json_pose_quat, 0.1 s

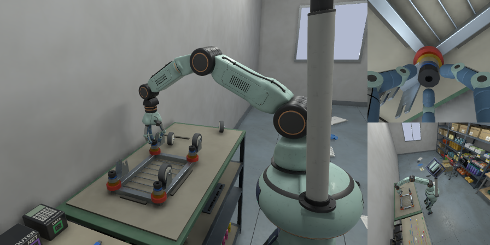R 618 -137 107, 0 0 -100, 94 33 0, 36, tips 0 -27 146, 22 13 147, -23 13 146. Base. Camera 15 852 607, 38 -86 -34, -92 -39 -4
{"arm": {"position": [0.618, -0.137, 0.107], "rotation": [0.000, -0.579, -0.815, 0.001], "gripper": 0.036, "thumb": [0.000, -0.027, 0.146], "index": [0.022, 0.013, 0.147], "middle": [-0.023, 0.013, 0.146]}, "base": [0.000, 0.000, 0.000]}

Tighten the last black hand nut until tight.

{"arm": {"position": [0.618, -0.138, 0.105], "rotation": [-0.001, -0.534, -0.845, 0.003], "gripper": 0.037, "index": [0.023, 0.013, 0.147], "middle": [-0.022, 0.012, 0.147]}}
